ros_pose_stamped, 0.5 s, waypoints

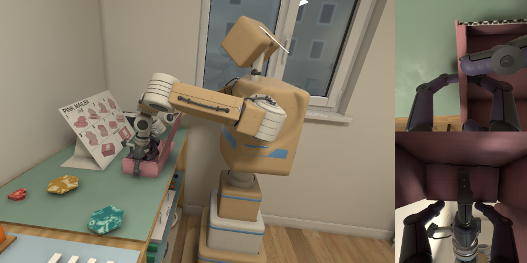R 451 100 94, 3 97 -23, -100 3 0, 59, tips 0 -41 146, 0 35 146. L 451 116 27, 9 0 -100, -3 -100 0, 4, tips 0 13 129, 0 -7 130. Base. Camera 181 823 530, 5 -93 -37, -99 -9 8
right_pose: {position: {x: 0.4506, y: 0.1003, z: 0.0941}, orientation: {x: -0.547, y: 0.561, z: 0.432, w: 0.447}}
right_gripper: {position: 0.0586}
right_thumb: {thumb_x: 0.0000, thumb_y: -0.0407, thumb_z: 0.1459}
right_index: {index_x: 0.0000, index_y: 0.0345, index_z: 0.1458}
left_pose: {position: {x: 0.4514, y: 0.1159, z: 0.0267}, orientation: {x: -0.999, y: 0.014, z: -0.044, w: 0.001}}
left_gripper: {position: 0.0037}
left_thumb: {thumb_x: 0.0000, thumb_y: 0.0129, thumb_z: 0.1293}
left_index: {index_x: 0.0000, index_y: -0.0074, index_z: 0.1301}
base: {forward: 0.0000, left: 0.0000, turn_left: 0.000}

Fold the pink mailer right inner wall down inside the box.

right_pose: {position: {x: 0.4492, y: 0.0989, z: 0.0822}, orientation: {x: -0.551, y: 0.565, z: 0.427, w: 0.442}}
right_gripper: {position: 0.0766}
right_thumb: {thumb_x: 0.0000, thumb_y: -0.0433, thumb_z: 0.1457}
right_index: {index_x: 0.0000, index_y: 0.0503, index_z: 0.1466}
left_pose: {position: {x: 0.4515, y: 0.1154, z: 0.0275}, orientation: {x: -0.999, y: 0.015, z: -0.044, w: 0.000}}
left_gripper: {position: 0.0000}
left_thumb: {thumb_x: 0.0000, thumb_y: -0.0028, thumb_z: 0.1183}
left_index: {index_x: 0.0000, index_y: 0.0195, index_z: 0.1051}
